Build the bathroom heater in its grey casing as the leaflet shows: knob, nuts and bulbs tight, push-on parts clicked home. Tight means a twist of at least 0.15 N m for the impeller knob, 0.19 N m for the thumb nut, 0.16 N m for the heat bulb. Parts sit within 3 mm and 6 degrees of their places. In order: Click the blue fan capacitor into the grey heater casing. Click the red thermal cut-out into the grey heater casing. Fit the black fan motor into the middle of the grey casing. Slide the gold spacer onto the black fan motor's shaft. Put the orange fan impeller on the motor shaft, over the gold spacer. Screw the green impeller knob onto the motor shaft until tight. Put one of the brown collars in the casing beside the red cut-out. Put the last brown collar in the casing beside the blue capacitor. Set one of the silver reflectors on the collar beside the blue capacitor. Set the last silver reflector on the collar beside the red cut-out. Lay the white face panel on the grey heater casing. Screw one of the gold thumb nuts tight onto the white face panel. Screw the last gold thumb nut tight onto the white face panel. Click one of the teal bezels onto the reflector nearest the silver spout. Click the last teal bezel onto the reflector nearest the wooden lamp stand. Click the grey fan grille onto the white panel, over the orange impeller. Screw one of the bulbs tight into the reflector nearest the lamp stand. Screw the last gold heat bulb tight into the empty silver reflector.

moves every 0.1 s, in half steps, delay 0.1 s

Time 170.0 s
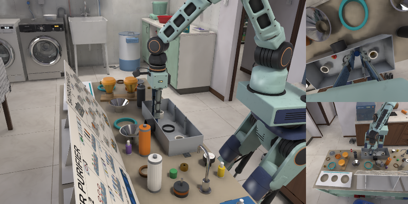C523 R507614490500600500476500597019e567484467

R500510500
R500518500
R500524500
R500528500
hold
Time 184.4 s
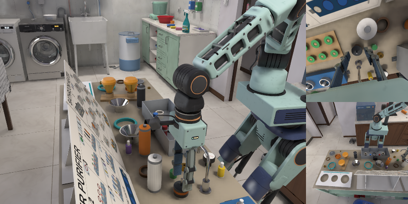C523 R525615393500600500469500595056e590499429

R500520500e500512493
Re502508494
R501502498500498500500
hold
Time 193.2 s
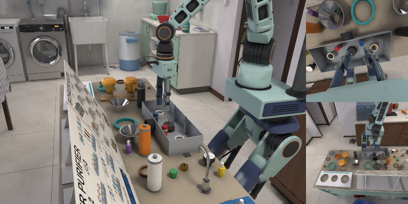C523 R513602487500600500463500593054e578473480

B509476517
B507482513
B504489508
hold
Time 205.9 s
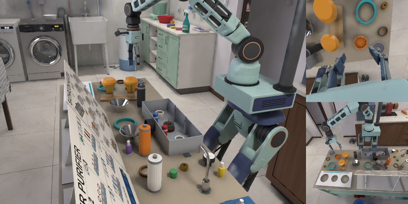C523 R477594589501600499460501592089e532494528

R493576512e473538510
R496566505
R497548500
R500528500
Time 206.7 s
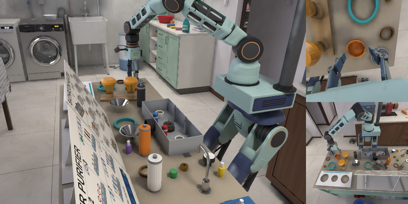C523 R475614593500600500460500592089e525505533

R496510495
R493524492
R494534495
R497538500
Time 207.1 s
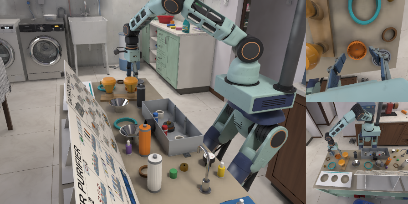C523 R474619592500600500460500592089e523507533

R500530500
R500520500
R500508500
hold
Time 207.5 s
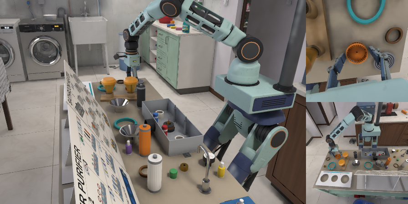C523 R474624592500600500460500592089e522509534

hold
R498500499
R498500499500500500480
hold
hold
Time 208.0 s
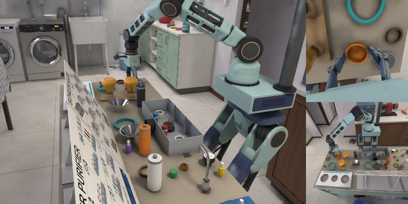C523 R474624592500600500460500592088e522509534

hold
hold
hold
R500498500
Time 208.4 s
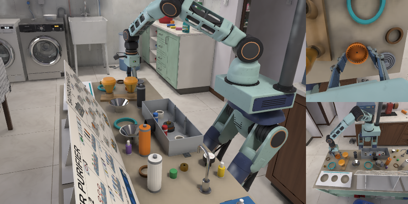C523 R474624592500600500460500592075e522509534

R500484500
R502462501
R500430500e515470486
R501406498
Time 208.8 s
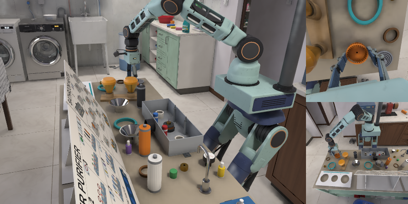C523 R474618592500600500460500592075e523507533

R504394495
R506396489
R514406465
R526422439e544446448
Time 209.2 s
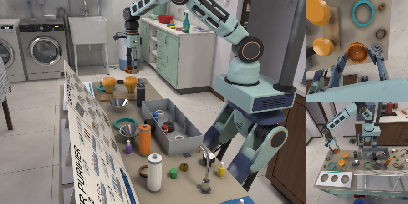C523 R475595590500600500460500592075e530497530

R537452410e552444431
R543478390e560446427
R547494380e567450430
R548500379e571454438
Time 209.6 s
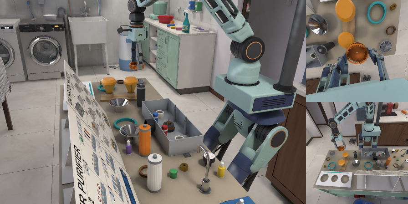C523 R485586566499600500460499592075e546481512

R548502379e574458445
R549502377498500499500e576462455
R548500379e576466465
R549500377e578470473
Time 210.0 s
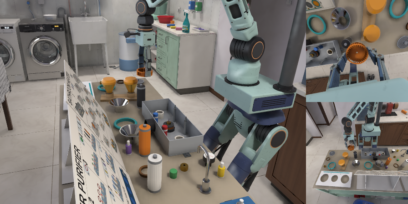C523 R495586543499600501460499592075e559474504

R548500379e573476482
R549500377e570478490
R548500379e564482495
R548502379e556486499
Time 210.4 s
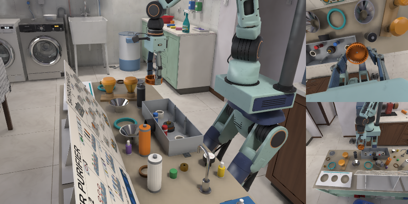C523 R506586516499600501460499592075e576468500

R544502388e544490501
R541504398e534494498
R535514414e520500487
R527526430e508506476
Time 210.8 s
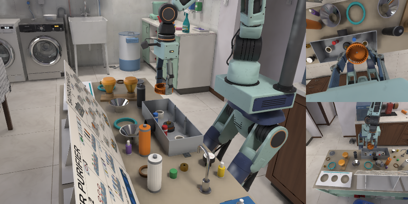C523 R516587493500600501460499592075e587466499

R521542446e496512462
R516556459497500500500e486518455
R510564473
R505560486
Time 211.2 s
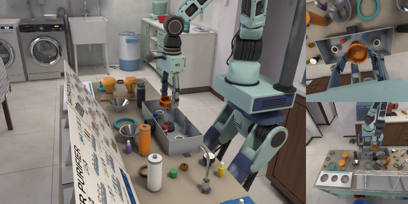C523 R520597482500600501460499592075e586468491

R501546496
R500528500
R502512501
hold
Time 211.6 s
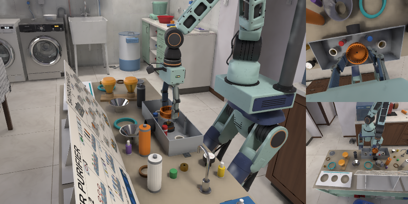C523 R521606481500600500460500592075e581472485

hold
hold
R498508499
R497516498
R497518498
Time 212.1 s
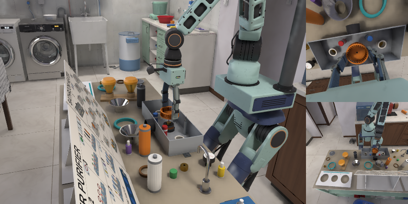C523 R521607481500600500460500592075e581473484

R500518500
R500520500
R500522500
R500520500
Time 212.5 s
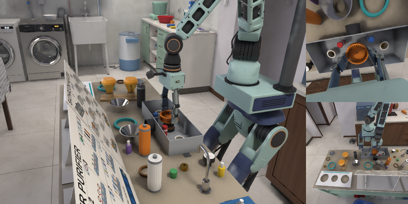C523 R520611481500600500460500592075e578475482

R500514500
R500506500
hold
hold
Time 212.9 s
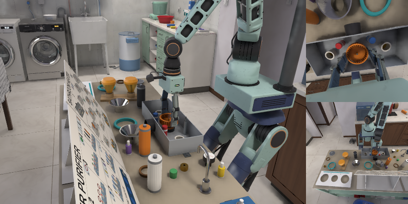C523 R520614481500600500460500592075e576476481

R500504500500500500511
hold
hold
hold
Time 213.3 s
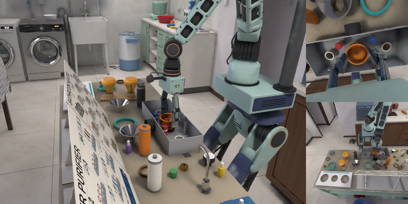C523 R520615481500600500460500592086e576476481

hold
hold
R500484500
R500466497
R500440493e538478519
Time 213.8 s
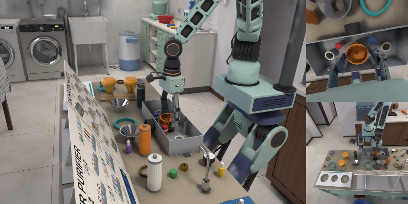C523 R520613481500600500460500592086e576475481

R500424480500496500500e546476525
R501438446501488498500
R500464413501478498460
R498486389501472498460
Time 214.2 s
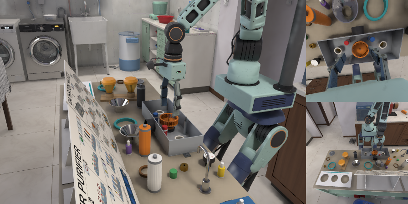C523 R520599475500600500456500590086e585471486

R500496380500470500460
R501502378500472500460e502530447
R501500378500472500472e501534446
R499500377497470500500e497536448
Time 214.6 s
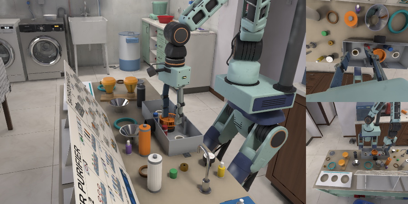C523 R520597450500600501438499579049e586476476

R500502380497470500500
R499506392497474500500
R499514404499476502500
R499532424499478502500
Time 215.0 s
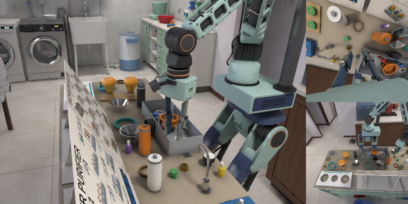C523 R521598424500600501423500563035e585484464

R499550442497482500500
R498556466497490500500
R498554483497494500500
R499540494
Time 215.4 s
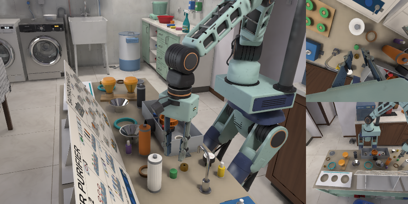C523 R520608411500600501415499553035e581494456

R500524500
R500510503e504506495
hold
hold
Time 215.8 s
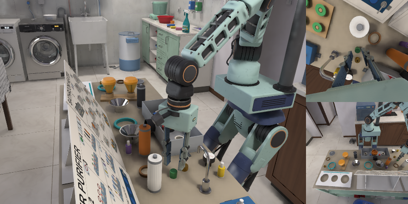C523 R520614410500600500414500552035e580497454

hold
R499510502
R498520503
R498528503
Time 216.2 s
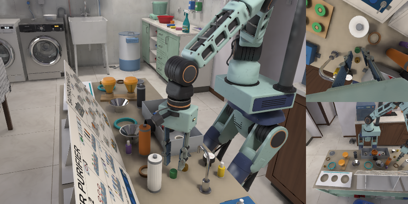C523 R520615410500600500414500552035e580497454

R499530502
R500526500
R500516500
R500506500
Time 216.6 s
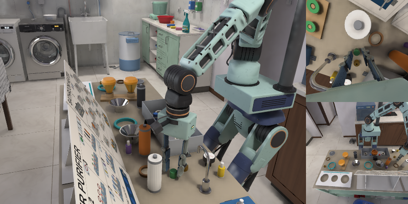C523 R520620411500600500414500552035e578500452

hold
hold
R501500498500500500476
hold
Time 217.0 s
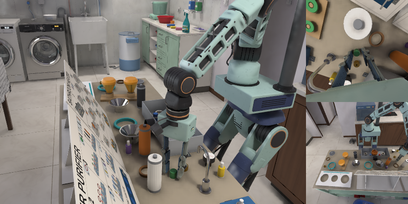C523 R520621411500600500414500552035e578500452

hold
hold
hold
hold
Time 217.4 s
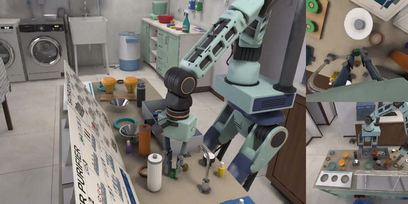C523 R520621411500600500414500552022e578500452

R500498500
R500484500
R500464503500498500500
R500438513500486500500
